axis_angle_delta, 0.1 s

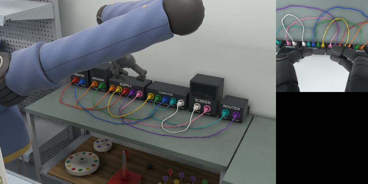R 667 -219 222, 53 11 -84, -20 98 0, 49, tips 0 -36 160, 15 35 161, -15 36 161. Base. Camera -396 -1181 824, 68 60 -42, 65 -76 -2

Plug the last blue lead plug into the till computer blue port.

position: -2.2 1.0 2.3; rotation: 0.25 -0.97 0.00 6.2; gripper: 5.0; thumb: 0.0 0.0 0.0; index: 0.0 0.0 0.0; middle: 0.0 0.0 0.0
base: 0.0 0.0 0.0
